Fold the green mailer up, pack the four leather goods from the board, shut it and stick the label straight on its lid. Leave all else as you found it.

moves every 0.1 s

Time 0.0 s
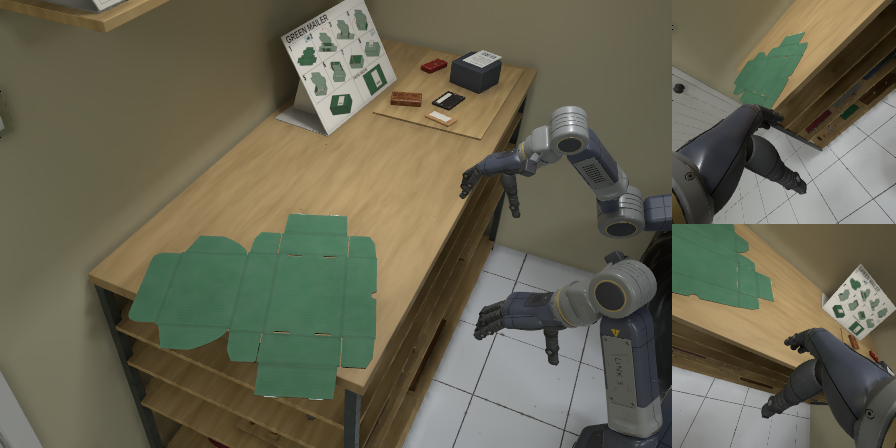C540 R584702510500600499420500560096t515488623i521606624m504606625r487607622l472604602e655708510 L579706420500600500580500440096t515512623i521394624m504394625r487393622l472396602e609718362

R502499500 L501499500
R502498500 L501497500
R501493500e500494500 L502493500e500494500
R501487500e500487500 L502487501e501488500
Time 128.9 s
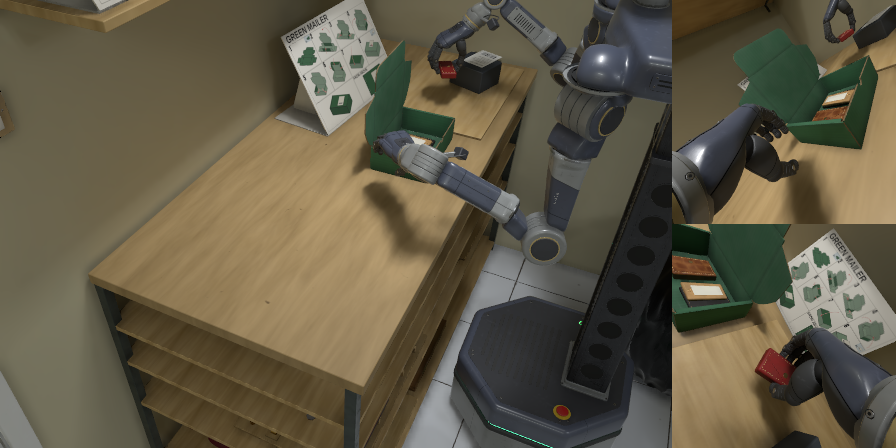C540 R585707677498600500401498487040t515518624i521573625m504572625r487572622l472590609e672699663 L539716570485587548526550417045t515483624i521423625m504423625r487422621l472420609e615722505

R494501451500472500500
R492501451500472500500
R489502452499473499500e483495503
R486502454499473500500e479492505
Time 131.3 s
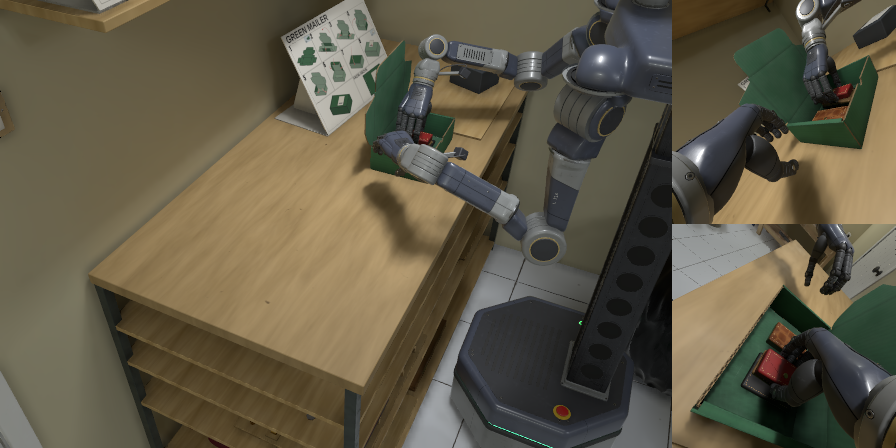C540 R560729622499600498458498409040t514518624i521572626m505572625r488572622l473590609e642698657 L539716570485587548526550417045t515483624i521423625m504423625r487422621l472420609e615722505

R501500499
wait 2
Rt500509499i500496499m500497499r500499500
R501499500t500501500i500500501m500499500r500500501
R501498500t500499500i500502500m500502500r500502500l500501499
Rt500498500i500503500m500503500r500503500l500503499
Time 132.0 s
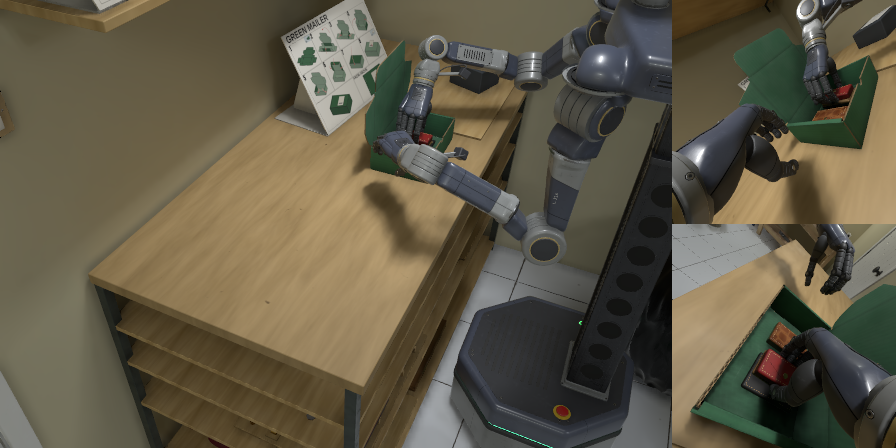C540 R560729622499600498458498409043t515516624i520574626m505573625r487573622l473590609e642698657 L539716570485587548526550417045t515483624i521423625m504423625r487422621l472420609e615722505

Rt500498500l500502499
Rl499500500
Rt500501500i500502500m500502500r500503500l500497501
Rl500497501
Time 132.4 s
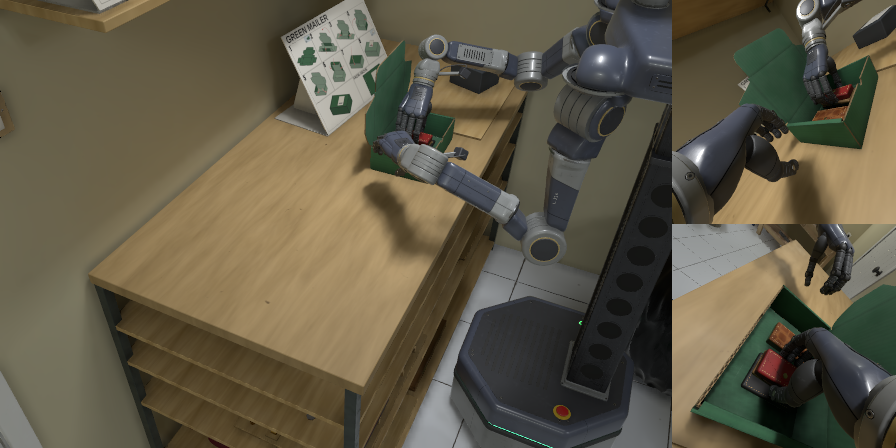C540 R560729622499600498458498409047t514514624i521576626m505576625r487576622l472590609e642698657 L539716570485587548526550417045t515483624i521423625m504423625r487422621l472420609e615722505

Rl500496500
R501498500t500501500l500494500
R501487498l500493500
R501467496l500495500e492485509
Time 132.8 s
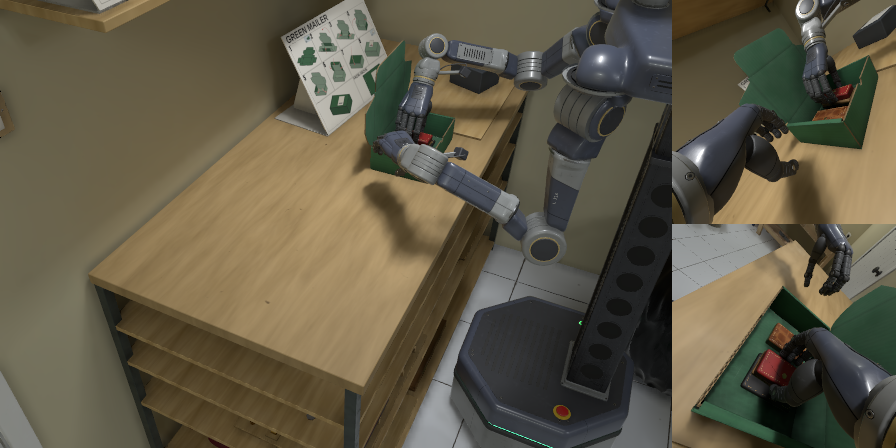C540 R560729622499600498458498409047t515515624i521577626m505577625r487578622l472584609e641698657 L539716570485587548526550417045t515483624i521423625m504423625r487422621l472420609e615722505

R504456496500502502500
R509457499498507505500
R511463500496513509500
R511469499495518513500
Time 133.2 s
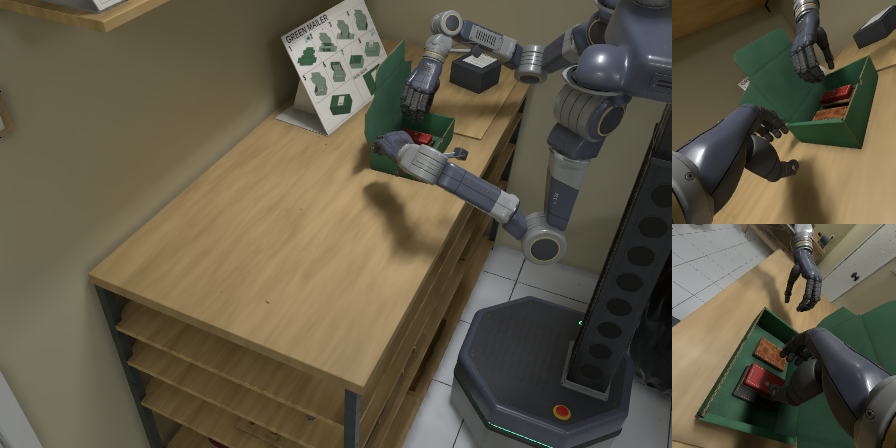C540 R562709621491599496449492414046t515516624i521577626m505577625r487578622l472580609e644696660 L539716570485587548526550417045t515483624i521423625m504423625r487422621l472420609e615722505

R510473498494521516500 L501497503
R508474497494522517500m499500500 L501493509498499500500
R507475497494522516500 L502492515497498499500
R507475496494521516500 L503494517497498499500
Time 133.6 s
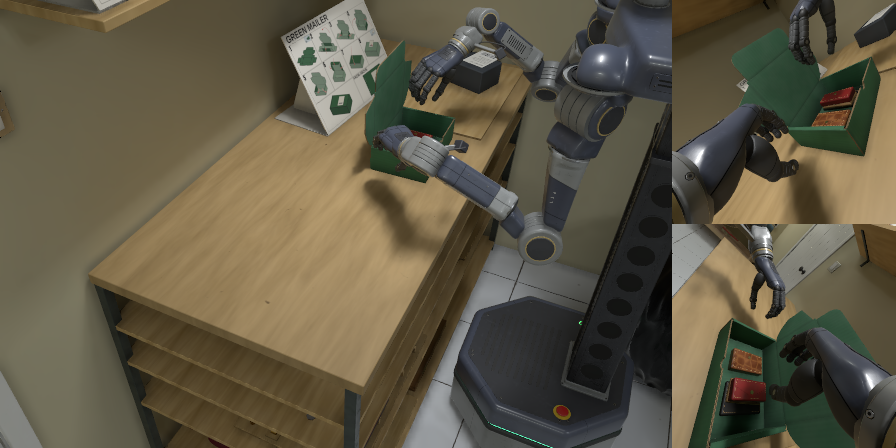C540 R565698620465594495429470437046t515516624i521577626m504577625r487578622l472580609e657706653 L540714574485588545527548416045t515483624i521423625m504423625r487422621l472420609e612721504

R507475495494521516500 L504497517498499499500
R506474494494522517500 L506502516498499499500
R504474494494522517500 L507506515497498500500
R503474493494521516500 L508509513497498500500
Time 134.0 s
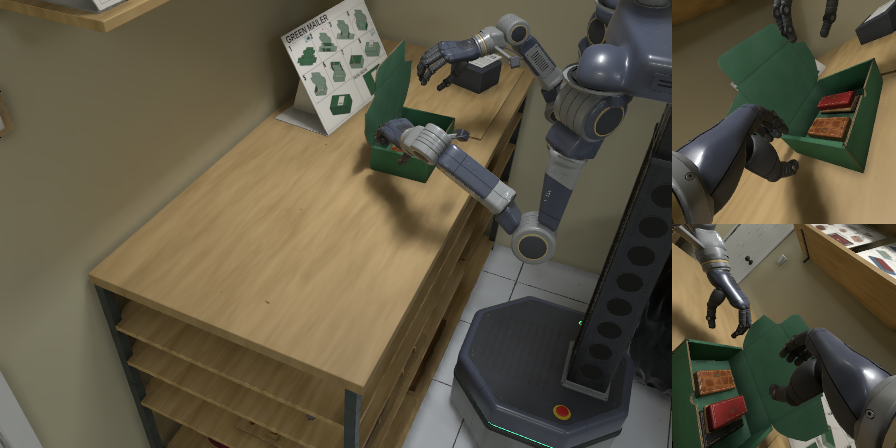C540 R566686618442582502423446466046t515516624i521577626m504577625r487578622l472580609e664716638 L542715581485590541530544415045t515483624i521423625m504423625r487422621l472420609e610721504

R501475493494522516500 L506507509
R499475494495522517500 L503504504
R496477495495522517500
R491479495495522516500 L501499499500500500500
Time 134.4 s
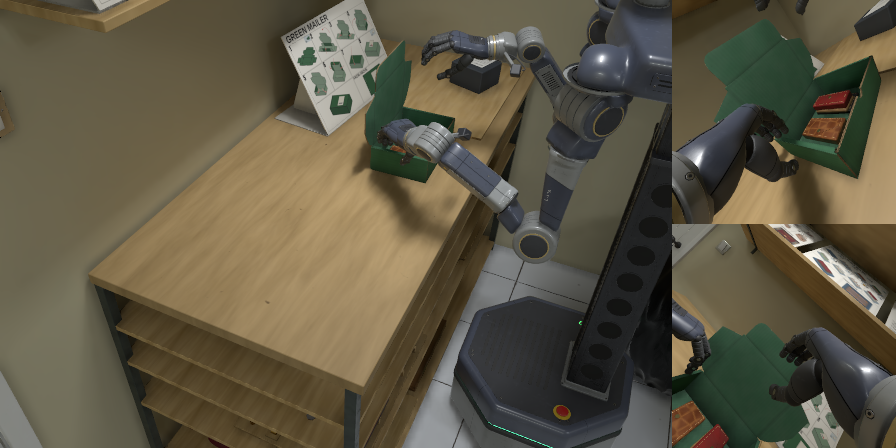C540 R565675616427566517432427496046t515516624i521577626m504577625r487578622l472580609e665721623 L543717583485590540530543415045t515483624i521423625m504423625r487422621l472420609e612722505

R485484497495521516500
R480492500495522516500
R482497501496518514500
R491497500498509509500
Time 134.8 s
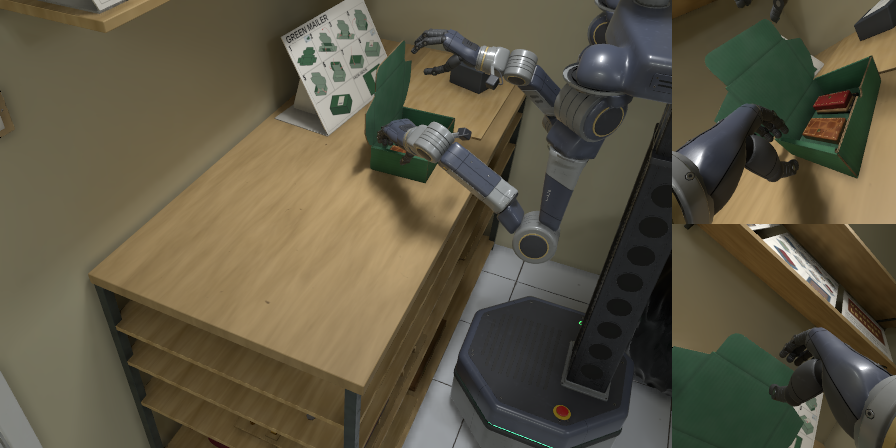C540 R557671616422552535452415520046t515516624i521577626m504577625r487578622l472580609e659721621 L543717583485591540531542415045t515483624i521423625m504423625r487422621l472420609e611722505

hold
hold
hold
hold
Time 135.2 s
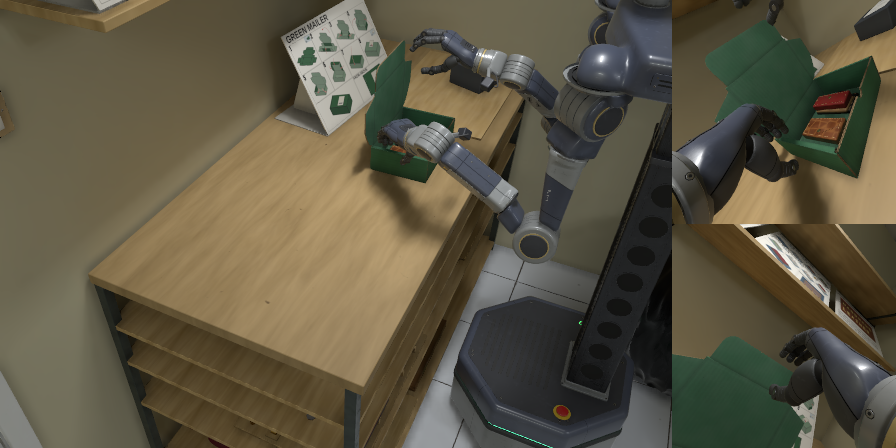C540 R556670616421550536455413521046t515516624i521577626m504577625r487578622l472580609e659721621 L543717583485591540531542415045t515483624i521423625m504423625r487422621l472420609e612722505

R501500501
hold
R502500501 L501500500
hold
hold
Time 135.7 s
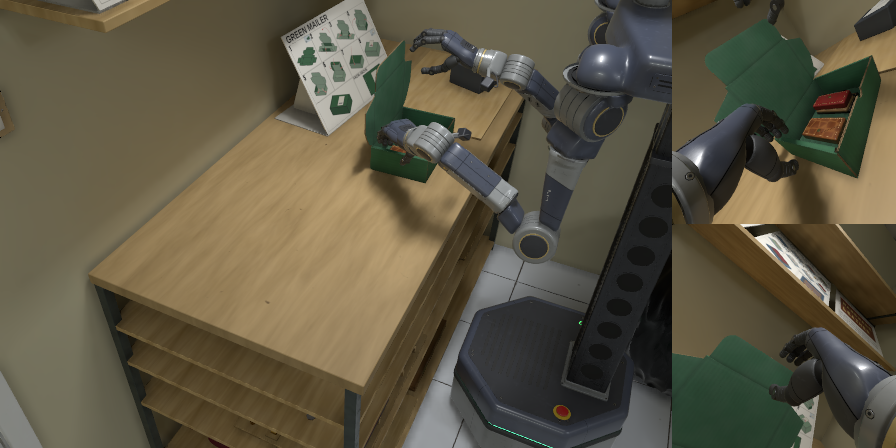C540 R556670617421550536455413521046t515516624i521577626m504577625r487578622l472580609e659721621 L543717583485591540531542415045t515483624i521423625m504423625r487422621l472420609e612722505

hold
R486501507e487496512 L501511500
R471503513e477492520 L500521500
R466504516500501500500 L500517501
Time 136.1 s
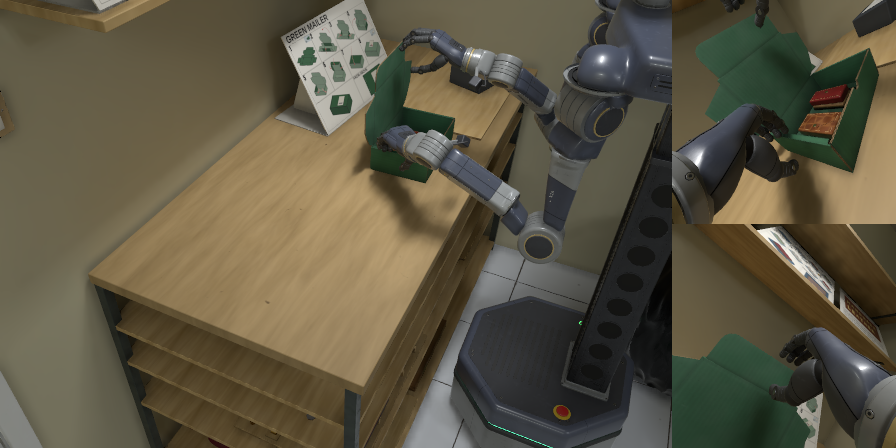C540 R548671621422550537455413521046t515516624i521577626m504577625r487578622l472580609e654720625 L543722583485590541530543415045t515483624i521423625m504422624r487422621l472420609e614722506

R469504515500501501500
R481509510503500508500
R494515504506500514500
R503515498508500516500 Lm499501502
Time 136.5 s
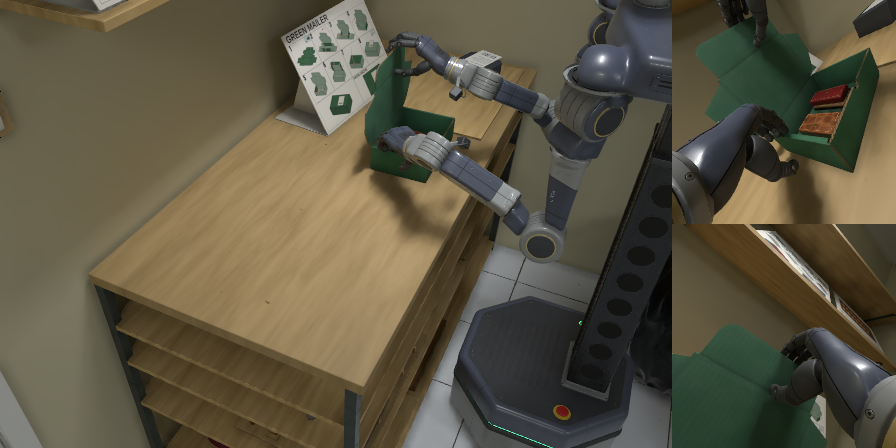C540 R541675625416537540467407516046t515516624i521577626m504577625r487578622l472580609e655720625 L543722583485590541530544415046t515483624i521423625m504422624r487422621l472420609e616722506

R505511496508499517500
R504509497508499517500
R503509497508500516500 L500505500
R502509497507500515500t501500500i501498499r500498499
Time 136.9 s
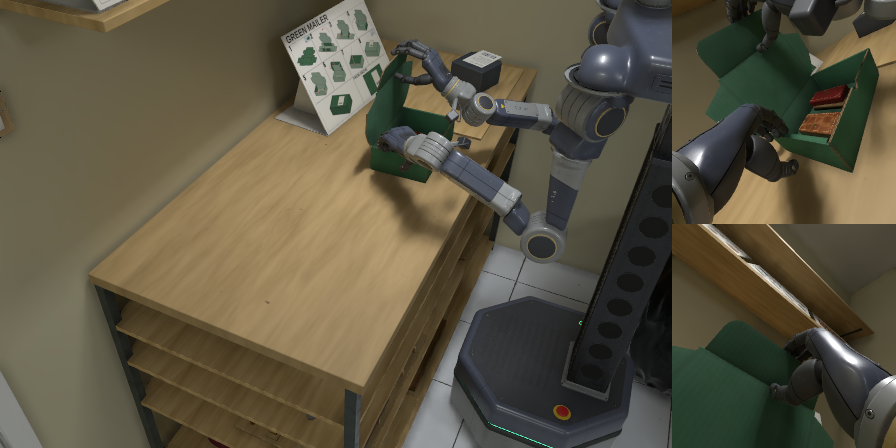C540 R543678623410510543491401504047t514517624i521580626m504577625r487581622l472581609e663722620 L543722583484590541530544415046t515483624i521423625m504422625r487422621l472420609e616722507

R503509497506499513500i501496499 Lm500502501
R508514495503499507500r501496499l500499500
R513520492i500494500m501499500r501495499
R513527491t501500500i500497500r501498500l500498500
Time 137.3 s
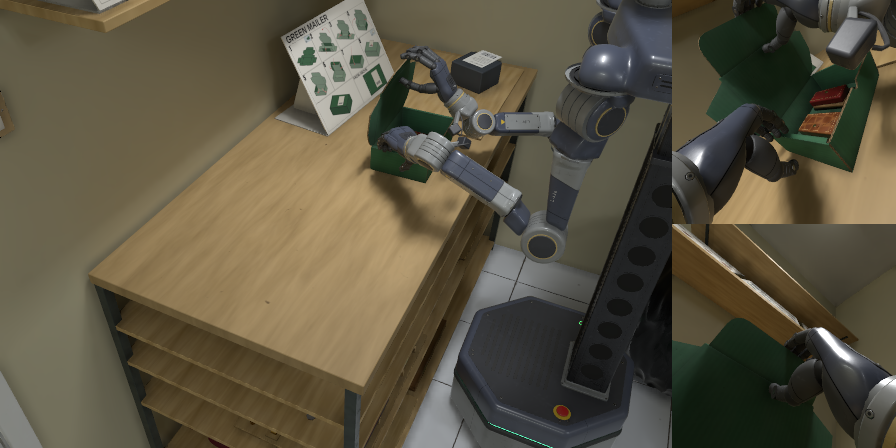C540 R549681621410499543501400499050t515517624i521585625m504579626r487584621l472584609e668722618 L543722583484590541530544415046t515483624i521423625m504421625r487422621l472420609e616722507

R509533494t500506499i500494500m500497499r500499500 Lm500503501
R504528497496499493500t500511499i500492500m500496499r500499500
R502519498493499486500t500512498i500492499m500493498r500498500l501497501
R503515498492500483500t500507499i499494500l501497501 Lm500503501
